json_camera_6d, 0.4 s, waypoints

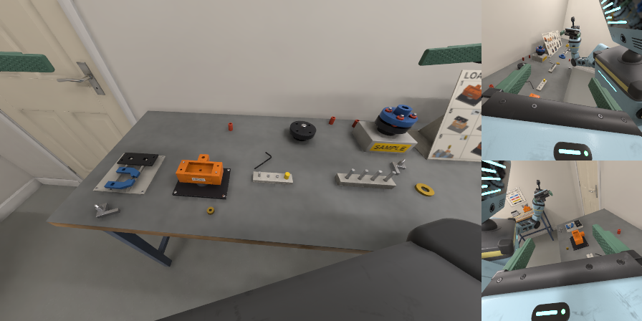R 273 -113 193, -98 -3 20, 17 -66 74, 110. L -269 -89 179, 99 -5 14, 13 73 -67, 110. Base. Head -14 47. Camera 445, 0 -68 -73
{"right": {"position": [0.273, -0.113, 0.193], "rotation": [-0.112, -0.755, -0.646, 0.170, -0.655, 0.736], "gripper": 0.110}, "left": {"position": [-0.269, -0.089, 0.179], "rotation": [0.071, -0.679, -0.731, 0.131, 0.733, -0.668], "gripper": 0.110}, "base": [0.000, 0.000, 0.000], "head": [-0.240, 0.820]}

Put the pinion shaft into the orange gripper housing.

{"right": {"position": [0.145, -0.116, 0.283], "rotation": [-0.353, -0.853, -0.384, 0.251, -0.482, 0.839], "gripper": 0.110}, "left": {"position": [-0.269, -0.089, 0.179], "rotation": [0.071, -0.678, -0.731, 0.131, 0.733, -0.667], "gripper": 0.110}, "base": [0.000, 0.000, 0.000], "head": [-0.239, 0.819]}
